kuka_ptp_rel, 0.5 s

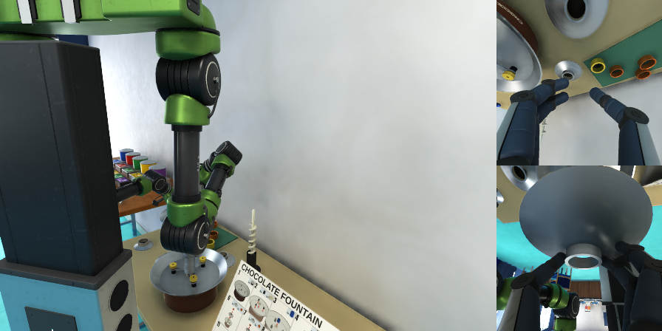R joints 4 -13 132 54 -101 158, 319 -99 395, -34 40 -85, -66 -75 -8, 59, tips 0 -27 148, 12 59 146, -12 38 148. L joints -20 -3 97 -13 -47 -126, 524 27 231, 18 -41 -89, 94 34 3, 30, tips 0 24 145, 12 -23 147, -12 -23 146. Torso joints 800. Base. Camera -553 -490 810, 94 19 -28, 20 -98 2

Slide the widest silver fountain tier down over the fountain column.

R: PTP_REL {A1 0.04, A2 -3.01, A3 -12.98, A4 -1.13, A5 9.56, A6 -12.86}
R: GRIP(44.0)
L: PTP_REL {A1 0.02, A2 0.03, A3 -0.06, A4 0.02, A5 0.01, A6 -0.02}
L: GRIP(29.8)
